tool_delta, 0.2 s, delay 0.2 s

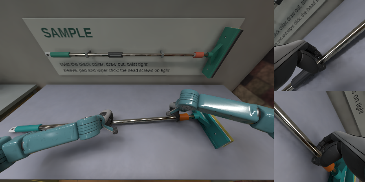R 230 481 306, 23 95 -23, -4 24 97, 29, tips 15 25 124, 21 69 125, 4 68 125. L -156 496 281, 3 100 8, 6 8 -99, 15, tips 16 -33 124, 21 -63 125, 4 -64 125. Base. Head 0 41. Camera 533, 0 66 75, 100 0 0

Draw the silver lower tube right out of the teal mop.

R506500497500500499491t500504500i500495500m500495500 L500500499500500500485t500498499i500503499m500501500
